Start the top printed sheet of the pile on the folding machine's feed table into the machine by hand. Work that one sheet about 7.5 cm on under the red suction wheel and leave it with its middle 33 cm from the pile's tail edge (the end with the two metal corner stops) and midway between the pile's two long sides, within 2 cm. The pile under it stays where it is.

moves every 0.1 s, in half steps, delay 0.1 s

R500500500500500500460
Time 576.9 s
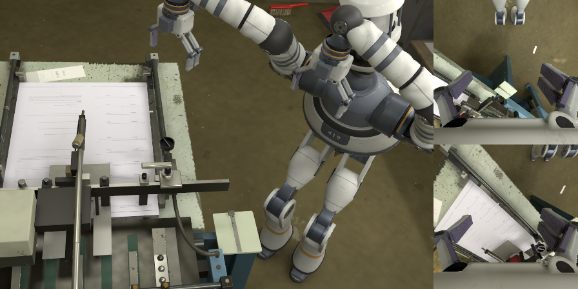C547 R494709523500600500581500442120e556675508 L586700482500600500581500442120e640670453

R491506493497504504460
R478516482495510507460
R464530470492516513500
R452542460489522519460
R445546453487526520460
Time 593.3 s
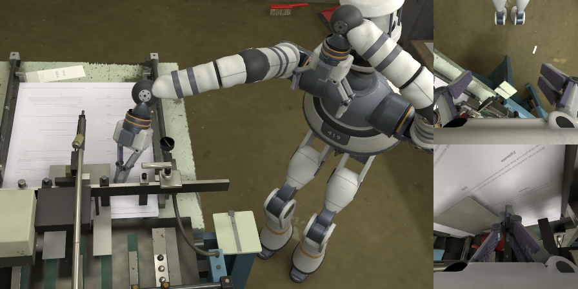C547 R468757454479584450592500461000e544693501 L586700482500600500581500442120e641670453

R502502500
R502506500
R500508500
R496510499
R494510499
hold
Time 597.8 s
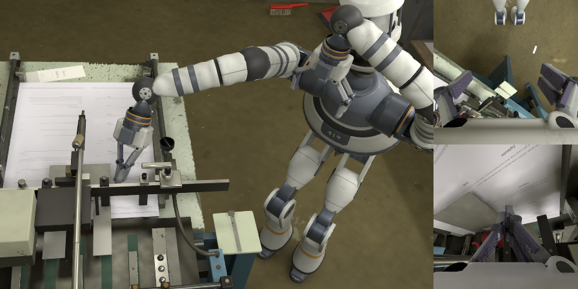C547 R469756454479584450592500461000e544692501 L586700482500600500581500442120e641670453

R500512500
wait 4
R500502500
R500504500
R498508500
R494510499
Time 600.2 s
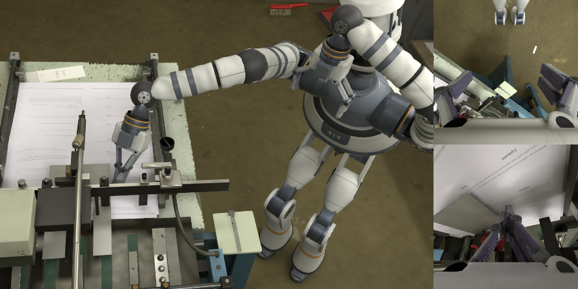C547 R468757453478584450592501461000e543694501 L586700482500600500581500442120e641670453

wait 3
R502510498
R504510499
R508510499
R510508500
R510510500
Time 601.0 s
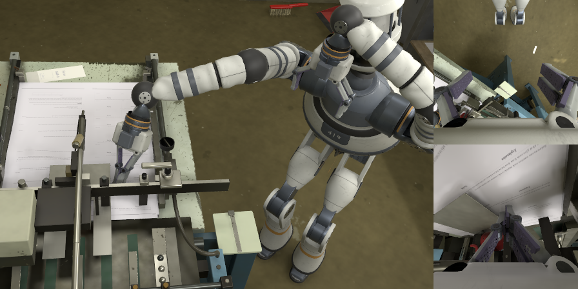C547 R469757453478584450592501461000e544693501 L586700482500600500581500442120e641670453

R506508499
hold
R501508496
hold
hold
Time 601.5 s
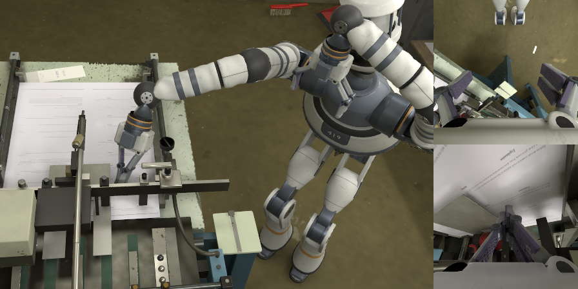C547 R469757453478584450592501461000e544693501 L586700482500600500581500442120e641670453

hold
hold
R500502498
R500494502
R496492528
R489494557
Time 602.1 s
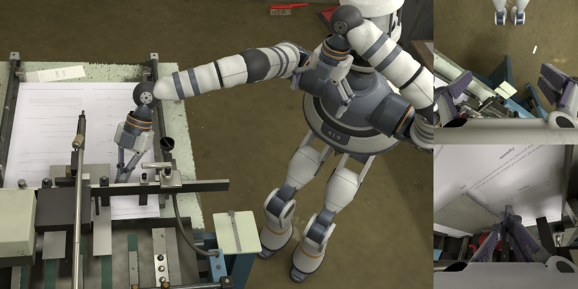C547 R469756454479584450592500461000e544692501 L586700482500600500581500442120e641670453

R484498574
R484500574
R488500561
R491500545e492492513
R494504523
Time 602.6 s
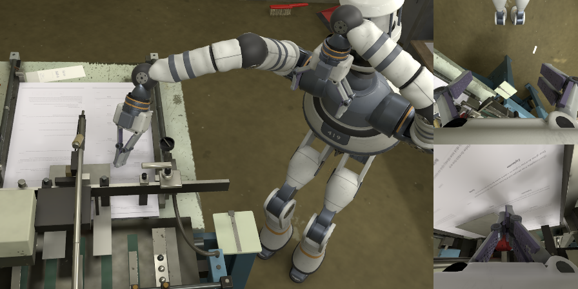C547 R466756470478584449592500461000e542686507 L586700482500600500581500442120e641670453

R496510510
R500512500
R500510500
R502508500
hold
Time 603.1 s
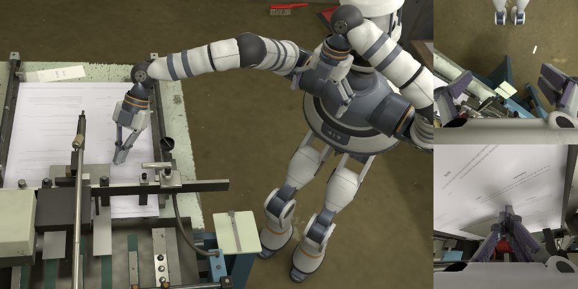C547 R466757472478584450592500461000e541687507 L586700482500600500581500442120e641670453

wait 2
R500500500
R500492502500502498500
R500490512500514500500
R500490526498528502500
R495494534497538504500
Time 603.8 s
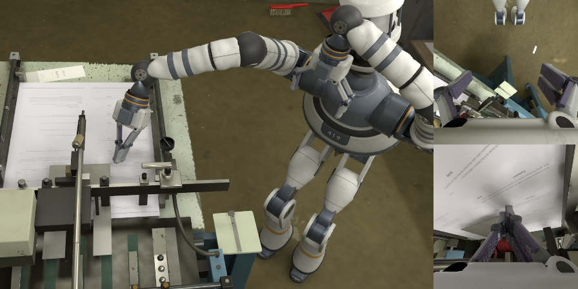C547 R466756473475584451590500456000e544684507 L586700482500600500581500442120e641670453

R487494534498538502500
R478498525500538502500e519506481
R470498513500538502500e514518476
R465500503499538504500
R464502498497538504500
